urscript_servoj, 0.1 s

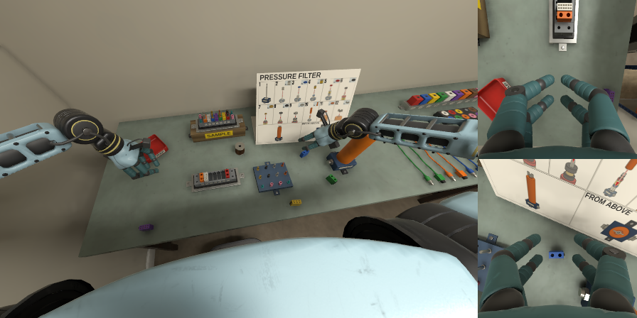R joints -41 98 13 112 -104 33 -75, 471 -378 92, 45 14 -88, 31 -95 0, 48, tips 19 -32 131, 19 32 131, -19 32 131, -19 -32 131. L joints 95 68 -108 113 -82 67 -138, 429 232 141, 0 -25 -97, -100 2 0, 9, tips 19 13 131, 19 -12 131, -19 -13 131, -19 13 131. Torso joints 792. Base. Head -11 58. Camera 121 -14 617, 52 -10 -85, -19 -98 0
servoj([-0.7188, 1.7150, 0.2229, 1.9573, -1.8081, 0.5826, -1.3054]) # right
rq_move(146) # right
set_thumb([0.019, -0.032, 0.131]) # right
set_index([0.019, 0.032, 0.131]) # right
set_middle([-0.019, 0.032, 0.131]) # right
set_ring([-0.019, -0.032, 0.131]) # right
servoj([1.6663, 1.1800, -1.8835, 1.9776, -1.4376, 1.1753, -2.4167]) # left
rq_move(235) # left
set_thumb([0.019, 0.013, 0.131]) # left
set_index([0.019, -0.012, 0.131]) # left
set_middle([-0.019, -0.013, 0.131]) # left
set_ring([-0.019, 0.013, 0.131]) # left
set_torso([0.792])
set_base([0.000, 0.000, 0.0000])
set_head([-0.1898, 1.0163])

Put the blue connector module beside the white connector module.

servoj([-0.8047, 1.7815, 0.2289, 1.9306, -1.8205, 0.4876, -1.2574]) # right
rq_move(147) # right
set_index([0.019, 0.032, 0.132]) # right
set_middle([-0.019, 0.032, 0.132]) # right
set_ring([-0.019, -0.032, 0.132]) # right
servoj([1.6666, 1.1816, -1.8834, 1.9796, -1.4374, 1.1754, -2.4165]) # left
set_base([0.000, 0.000, 0.0002])
